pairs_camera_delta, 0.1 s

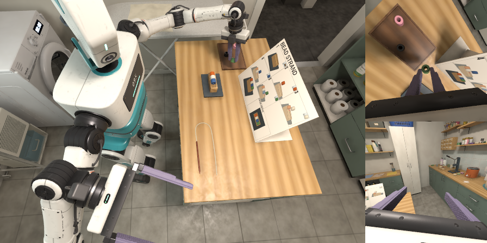R -13 209 410, 92 36 15, -32 92 -23, 128. L 284 -355 1049, 16 55 82, 82 39 -42, 27. Base. Camera 891, 1 -43 -90

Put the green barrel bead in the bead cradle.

R: position x=+0 y=+0 z=+0 | L: position x=-14 y=+15 z=-11 rotation rx=-7.4 ry=-5.2 rz=-2.0 grip=-5 | base forward=+0 left=+0 turn_left=+0.0
